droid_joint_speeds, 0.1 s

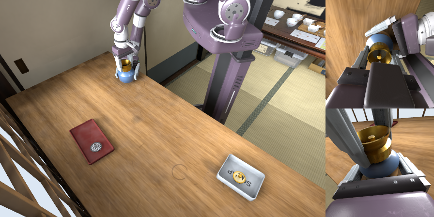R joints 0 70 64 31 -74 -69 -164, 483 11 29, 34 90 -28, 93 -36 -1, 92. L joints -24 52 25 72 0 30 -35, 480 2 87, 0 0 -100, -85 -52 0, 59. Torso joints 782. Camera 489 857 694, -17 -64 -75, -97 22 2

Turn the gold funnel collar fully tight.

[0.00, 0.00, 0.00, 0.00, 0.00, 0.00, 0.00, 0.12, -0.01, -0.01, 0.01, 0.01, -0.01, -0.01, -2.05, 0.47, 0.000]
